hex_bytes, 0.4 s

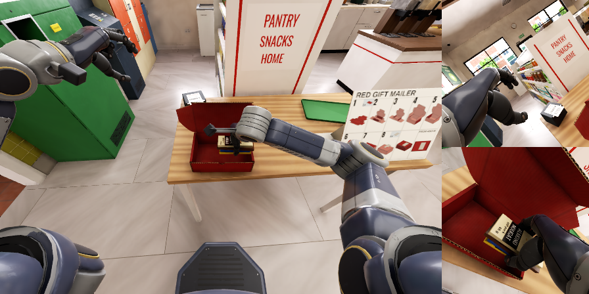R 54 431 364, 0 100 -1, -5 1 100, 49, tips 16 16 124, 21 81 125, 4 80 125, -13 80 122, -26 78 109. L -255 164 438, 24 71 67, -24 71 -66, 62, tips 15 -8 124, 24 -85 125, 6 -85 125, -10 -41 66, -21 -39 60. Base. Head 0 50. Camera 1346, 0 77 64, 100 0 0

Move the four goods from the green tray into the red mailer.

A2C9208EA800800800A4B8008008008008008008008008008008008008008008007FB8028018008008005A7800800800800800800800800800800800800800800800800800800800800
